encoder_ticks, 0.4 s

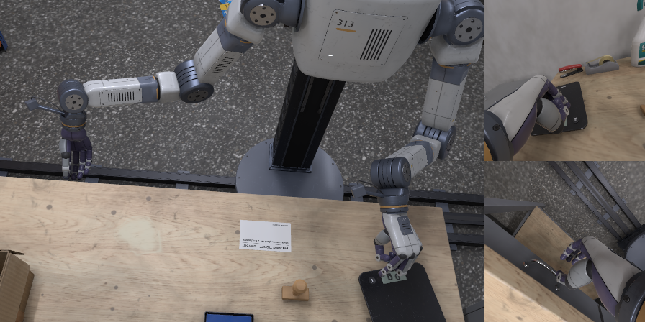R joints -1 25 68 78 35 -86 108, 327 -702 795, 91 3 -42, -41 -13 -90, 27, tips 16 30 123, 21 70 125, 4 75 125, -12 74 122, -28 76 109. L joints 17 12 -36 115 -26 -77 69, 576 96 939, 50 -14 -86, -80 -45 -39, 0, tips 22 -44 80, 17 -48 124, 6 -43 74, -10 -40 66, -22 -38 60. Torso joints 731. Camera 903 -282 1922, -51 4 -86, -6 100 8
2040,2329,2818,2934,2448,1067,3272,27,16,30,123,21,70,125,4,75,125,-12,74,122,-28,76,109,2237,2186,1641,3359,1752,1168,2829,0,22,-44,80,17,-48,124,6,-43,74,-10,-40,66,-22,-38,60,731

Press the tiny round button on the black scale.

2078,2350,2810,2861,2438,1062,3313,34,15,22,124,21,71,125,4,71,125,-12,72,122,-28,74,109,2236,2183,1636,3354,1739,1165,2835,0,21,-44,80,17,-47,125,6,-43,74,-10,-40,67,-22,-38,60,731
